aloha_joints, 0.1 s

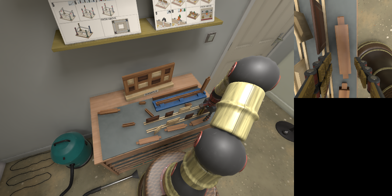R joints 54 13 41 93 2 34 37, 338 -411 106, 1 3 -100, -100 5 0, 50. Torso joints 264. Camera 45 159 949, 57 -22 -79, -36 -93 0
[0.942, 0.231, 0.710, 1.629, 0.038, 0.586, 0.645, 0.38, 0.264]

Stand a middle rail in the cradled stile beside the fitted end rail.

[0.933, 0.234, 0.735, 1.644, 0.006, 0.523, 0.637, 0.38, 0.264]
